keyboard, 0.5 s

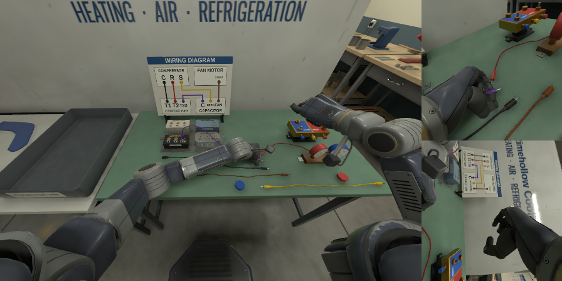R 325 312 400, 26 64 73, -76 -32 56, 15, tips 17 26 106, 17 68 108, 6 43 74, -10 40 66, -22 39 60. L 229 572 384, 42 90 -14, -31 0 -95, 0, tips 18 -34 106, 19 -56 108, 6 -43 68, -10 -40 60, -21 -39 55. Base. Camera 570, 0 74 67, 100 0 0

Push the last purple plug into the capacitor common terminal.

L> a34 r62 w10 i9 e5 j9 x1 thumb 0 3 2 index 0 -3 1 middle 0 -1 -2 ring -1 -2 -1 little -1 -2 -2
